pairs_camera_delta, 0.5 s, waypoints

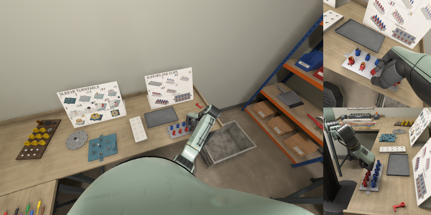R 203 148 902, -12 83 55, -27 -56 78, 9, tips 19 36 149, 21 76 150, 8 52 90, -13 48 80. Base. Head -17 52. Camera 884, 0 -62 -79

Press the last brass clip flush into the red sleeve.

position x=+1 y=+1 z=-1 rotation rx=-0.1 ry=-2.1 rz=-2.1 grip=+1 thumb thumb_x=+0 thumb_y=+0 thumb_z=+0 index index_x=+0 index_y=+1 index_z=+0 middle middle_x=+0 middle_y=+0 middle_z=+0 ring ring_x=+0 ring_y=+0 ring_z=-1 | base forward=+0 left=+0 turn_left=+0.0
